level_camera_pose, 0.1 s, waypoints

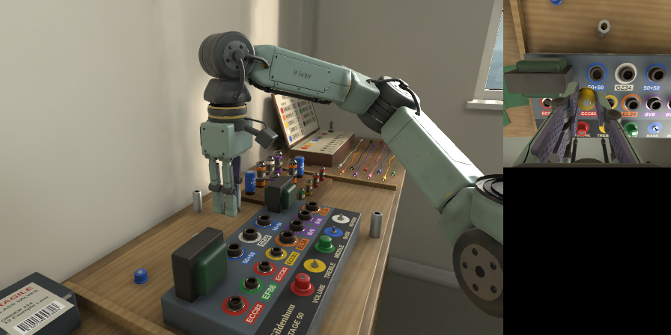R -41 239 513, -1 100 1, 47 0 88, 21. Base. Camera 432, 0 32 95, 100 1 0
R490560378499600501547500588021 B500500500

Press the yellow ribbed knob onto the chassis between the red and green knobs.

R497559377500600500547500588000 B500501500
